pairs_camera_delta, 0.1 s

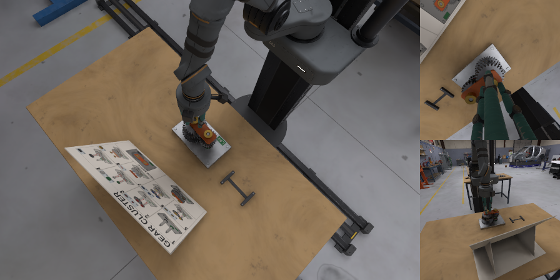R -55 -71 882, -4 32 95, -71 -67 20, 38. Base. Camera 953, 3 -33 -94

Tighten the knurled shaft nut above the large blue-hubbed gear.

position x=+0 y=-1 z=+0 rotation rx=+0.6 ry=-8.5 rz=-25.6 | base forward=+0 left=+0 turn_left=+0.0
